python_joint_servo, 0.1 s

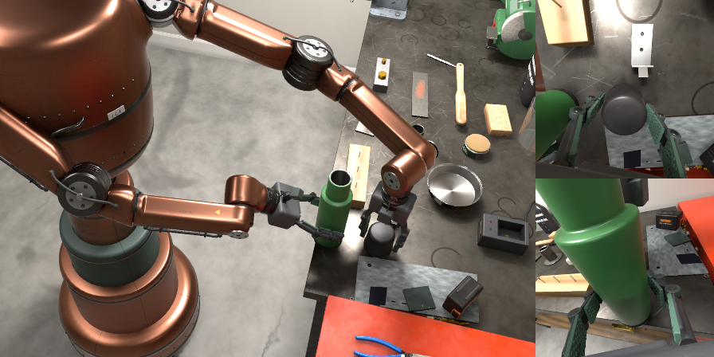R joints 56 -17 -51 39 -132 22 -15, 538 449 80, 39 78 -50, 90 -44 0, 80. L joints 49 57 -45 40 -104 79 108, 620 547 38, 0 0 -100, 87 50 0, 78. Torso joints 563. Camera 1182 -180 1360, -52 34 -79, 52 86 3
right.servo_j([0.970, -0.297, -0.897, 0.680, -2.302, 0.388, -0.255])
right.gripper.move(0.080)
left.servo_j([0.859, 0.988, -0.782, 0.691, -1.817, 1.385, 1.883])
left.gripper.move(0.078)
torso.move(0.563)

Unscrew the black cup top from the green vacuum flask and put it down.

right.servo_j([0.970, -0.297, -0.896, 0.680, -2.302, 0.389, -0.255])
right.gripper.move(0.096)
left.servo_j([0.858, 0.989, -0.782, 0.694, -1.817, 1.383, 1.886])
left.gripper.move(0.090)
